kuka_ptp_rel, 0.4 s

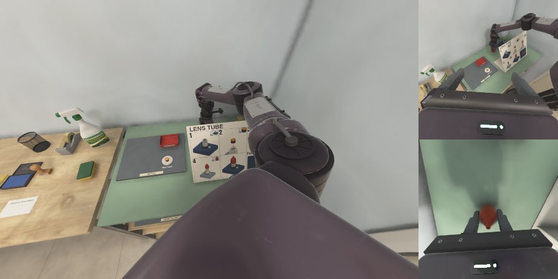R joints 71 53 -96 43 -67 7 21, 514 -528 32, 0 0 -100, -88 47 0, 39. L joints 107 57 -66 98 -71 43 -109, 488 107 564, 12 -81 -57, -99 -9 -7, 110. Torso joints 835. Base. Head -50 51. Camera 106 -61 701, 40 -49 -77, -77 -64 0

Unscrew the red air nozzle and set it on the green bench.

R: PTP_REL {A1 -1.89, A2 -2.41, A3 -0.30, A4 -4.08, A5 1.59, A6 1.37, A7 -0.29}
R: GRIP(29.1)
L: PTP_REL {A1 -0.70, A2 0.33, A3 -0.06, A4 0.59, A5 0.61, A6 -0.34, A7 0.04}
SET_torso({t1 5.1})
